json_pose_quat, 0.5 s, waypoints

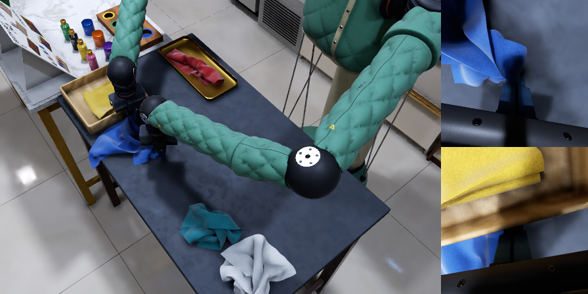R 786 -225 20, 3 0 -100, -100 -4 -3, 2. L 766 -33 21, 3 -1 -100, -88 48 -3, 2. Base. Camera 992 712 1104, -30 -50 -81, -86 51 0
{"right": {"position": [0.786, -0.225, 0.020], "rotation": [0.010, -0.721, 0.693, -0.008], "gripper": 0.002}, "left": {"position": [0.766, -0.033, 0.021], "rotation": [0.008, -0.512, 0.859, -0.013], "gripper": 0.002}, "base": [0.000, 0.000, 0.000]}

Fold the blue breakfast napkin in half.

{"right": {"position": [0.776, -0.216, 0.081], "rotation": [0.010, -0.722, 0.692, -0.009], "gripper": 0.000}, "left": {"position": [0.757, -0.014, 0.081], "rotation": [0.000, -0.580, 0.814, 0.000], "gripper": 0.000}}
